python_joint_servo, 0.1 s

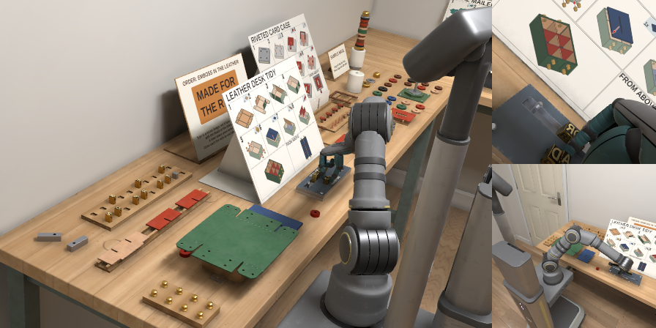R joints 51 31 -27 90 56 65 -97, 303 -404 34, -1 5 -100, 100 -4 -2, 4, tips 13 27 104, 14 48 106, 6 37 53. Torso joints 403. Base. Camera -196 1185 887, 38 -80 -46, -87 -48 12
arm.servo_j([0.888, 0.537, -0.473, 1.567, 0.970, 1.126, -1.685])
arm.gripper.move(0.004)
arm.move_thumb(0.013, 0.027, 0.104)
arm.move_index(0.014, 0.048, 0.106)
arm.move_middle(0.006, 0.037, 0.053)
torso.move(0.403)
base.move(0.000, 0.000, 0.000)

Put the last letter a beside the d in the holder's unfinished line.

arm.servo_j([0.902, 0.529, -0.465, 1.588, 0.994, 1.126, -1.714])
arm.gripper.move(0.000)
arm.move_thumb(0.015, 0.038, 0.101)
arm.move_index(0.015, 0.037, 0.102)
arm.move_middle(0.006, 0.038, 0.053)
